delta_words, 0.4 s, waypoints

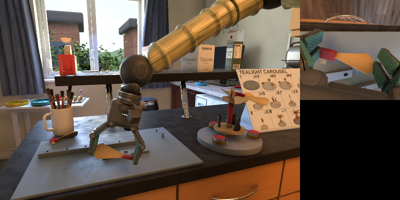R -96 250 466, -26 95 -15, -96 -27 -7, 103. Base. Camera 311, 0 21 98, 100 0 0

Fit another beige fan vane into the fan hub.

R left 51 up 8 away 50 tipnear 23 cw 29 tipleft 6 close 10 B500500500
